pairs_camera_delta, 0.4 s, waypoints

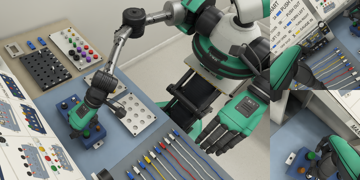R -175 145 666, -9 54 84, -74 52 -42, 13, tips 18 27 106, 18 66 107, 6 45 62, -10 43 56, -22 41 51. L 209 104 497, -13 58 80, 74 -48 47, 96, tips 15 12 123, 21 -106 124, 4 -106 125, -13 -107 122, -28 -104 102. Base. Camera 727, 13 -58 -80

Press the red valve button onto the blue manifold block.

R: position x=+0 y=-124 z=+82 rotation rx=-1.4 ry=-1.1 rz=+0.7 grip=+3 thumb thumb_x=-1 thumb_y=-3 thumb_z=+0 index index_x=-1 index_y=+3 index_z=+0 middle middle_x=+0 middle_y=-1 middle_z=+11 ring ring_x=+0 ring_y=-2 ring_z=+8 little little_x=+0 little_y=-2 little_z=+8 | L: position x=+0 y=-1 z=+0 | base forward=+0 left=+0 turn_left=+0.0
